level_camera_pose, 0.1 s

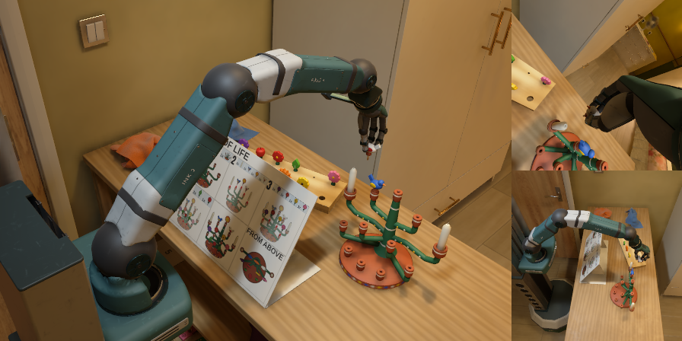R 294 749 1112, -1 99 -17, 66 13 74, 15, tips 15 32 124, 21 61 126, 4 63 125. Base. Camera 1015, 1 60 80, 100 -1 0
R573687528499599483566513574015t500500500i500500500m500500500 B500500500

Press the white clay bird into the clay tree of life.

R580683517497598483571514569001t501513496i499490497m500496498
